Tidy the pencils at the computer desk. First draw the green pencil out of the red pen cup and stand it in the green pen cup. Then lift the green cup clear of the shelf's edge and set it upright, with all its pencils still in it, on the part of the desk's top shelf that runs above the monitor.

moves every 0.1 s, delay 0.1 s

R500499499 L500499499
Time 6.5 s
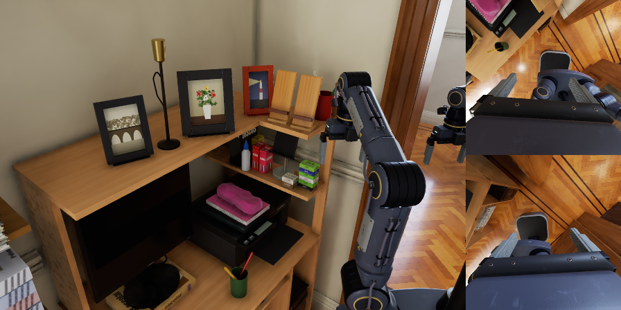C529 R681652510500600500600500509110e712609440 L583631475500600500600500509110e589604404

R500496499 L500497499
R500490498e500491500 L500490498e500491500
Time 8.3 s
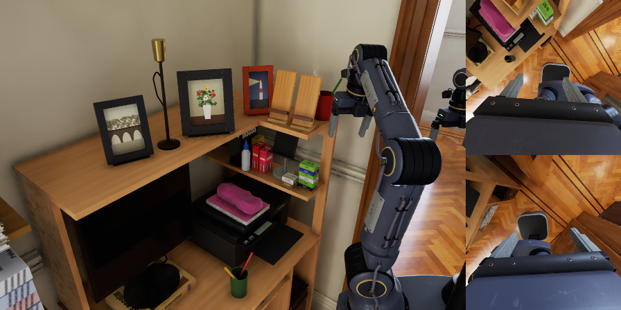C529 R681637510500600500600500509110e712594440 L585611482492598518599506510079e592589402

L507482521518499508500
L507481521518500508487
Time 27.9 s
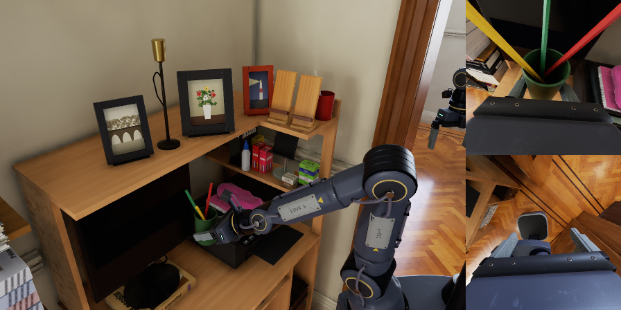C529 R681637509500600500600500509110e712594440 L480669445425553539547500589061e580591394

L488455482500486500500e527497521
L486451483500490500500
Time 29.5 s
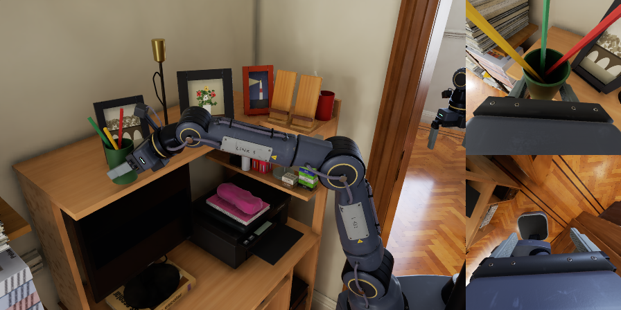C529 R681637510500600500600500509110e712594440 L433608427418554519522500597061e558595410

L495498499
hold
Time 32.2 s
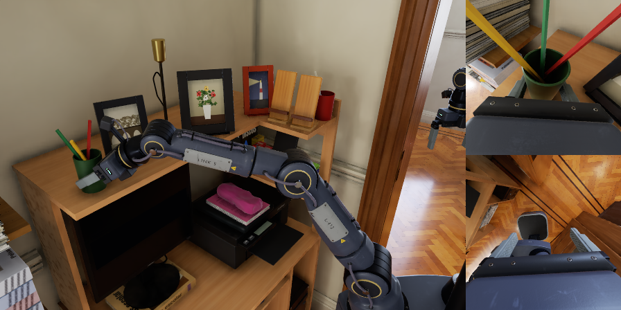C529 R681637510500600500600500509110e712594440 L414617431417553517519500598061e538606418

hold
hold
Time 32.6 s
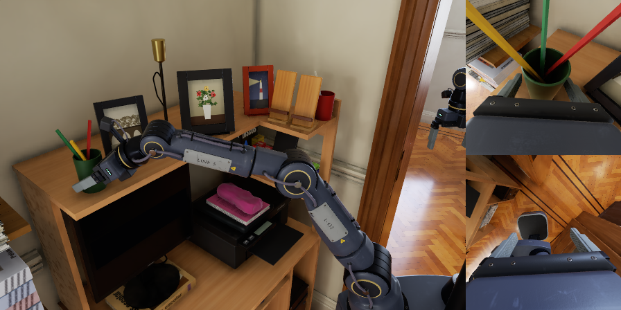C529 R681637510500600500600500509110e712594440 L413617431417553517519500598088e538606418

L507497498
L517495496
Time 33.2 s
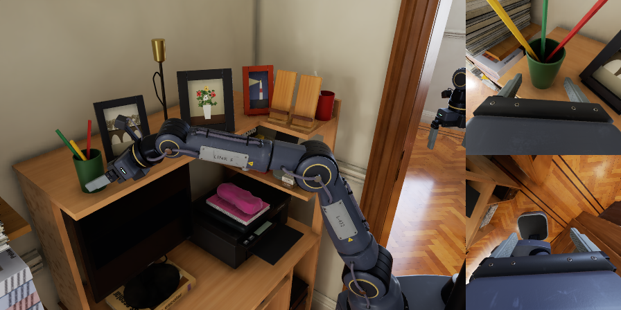C529 R681637510500600500600500509110e712594440 L422616429417553517519500598088e551598414

L545492490
L534493492
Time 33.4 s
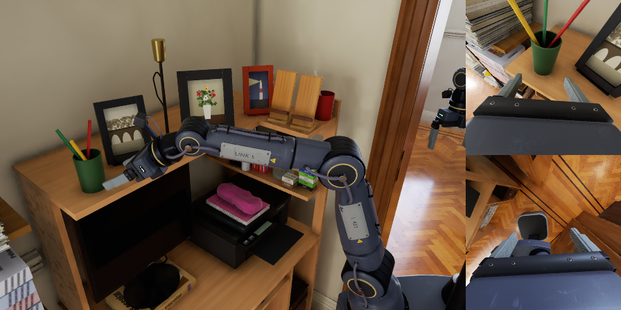C529 R681637510500600500600500509110e712594440 L436613427416552517519500598088e562593407

L520496495
L509498498
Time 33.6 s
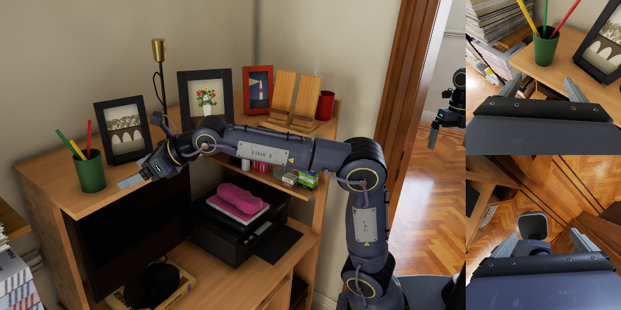C529 R681637510500600500600500509110e712594440 L444611425416552517519500598088e569592402

hold
hold
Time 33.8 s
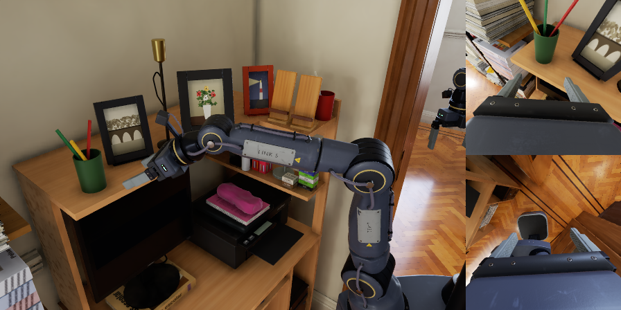C529 R681637510500600500600500509110e712594440 L446611425416552516519500598088e571591400

hold
hold
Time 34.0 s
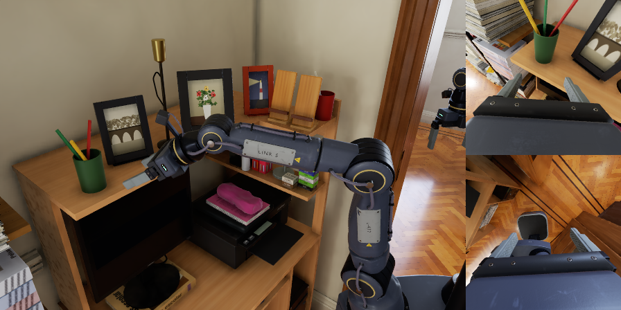C529 R681637510500600500600500509110e712594440 L446611425417553516519500598088e571591400

hold
hold
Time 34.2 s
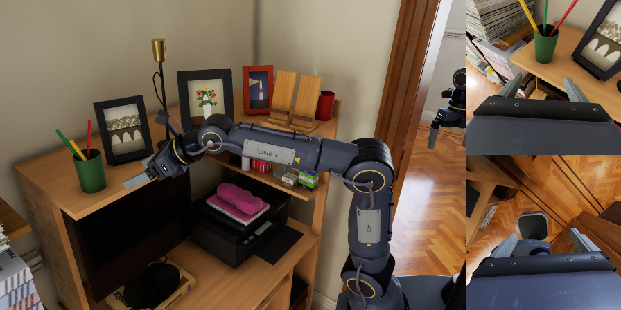C529 R681637510500600500600500509110e712594440 L446611425417553516519500598088e571591401

hold
hold
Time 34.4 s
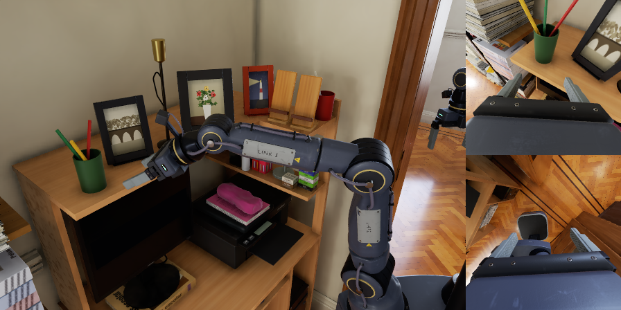C529 R681637510500600500600500509110e712594440 L446611425417553516519500598088e571591401

hold
hold
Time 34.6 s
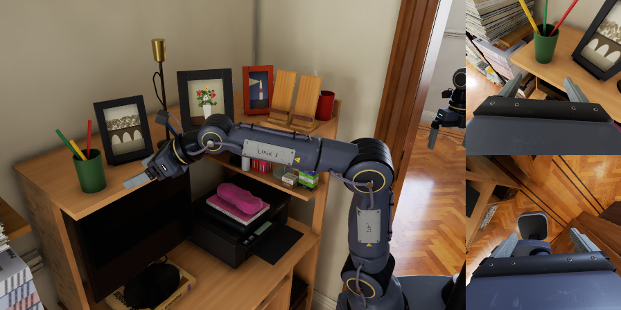C529 R681637510500600500600500509110e712594440 L446611425417553516519500598088e571591401

done
